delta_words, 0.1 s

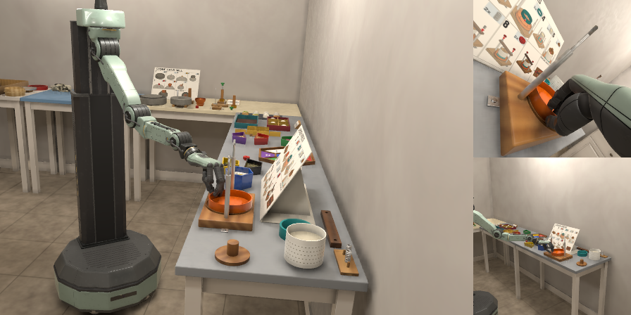R -45 576 1447, 23 87 -44, 68 -46 -57, 2, tips 17 45 147, 29 65 150, 7 66 150, -14 52 67. Base. Camera 632, 2 29 96, 100 -5 0

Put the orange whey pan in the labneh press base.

R down 1 open 3t500496500i500501499m500502499r500500500 B500500500
